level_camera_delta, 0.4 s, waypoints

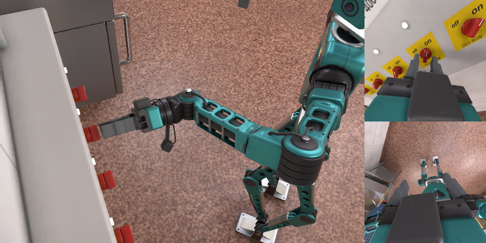R 216 610 884, 0 100 0, 39 0 92, 94. L -140 701 472, -92 0 -39, -27 71 65, 32. Camera 1922, 4 81 58, 100 -5 0

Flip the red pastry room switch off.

R500500500 L480501492499500501468
